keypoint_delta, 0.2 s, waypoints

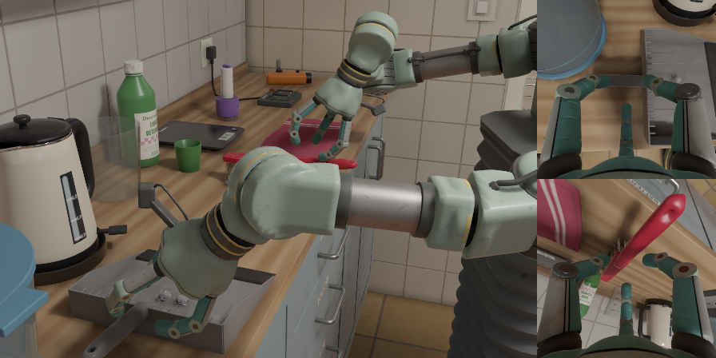R 90 387 1113, -43 89 13, -30 0 -95, 53, tips 0 -35 147, 30 17 146, -30 17 146. L -146 408 592, -65 72 24, -4 -35 94, 53, tips 0 35 147, 30 -17 147, -30 -17 147. Camera 1369, 0 38 92, 100 0 0

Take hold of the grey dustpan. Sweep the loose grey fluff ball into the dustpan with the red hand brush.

R498534494511504504505504497t500500500i500500500m500500500 L466530510500499505500501496i500500500m500500500
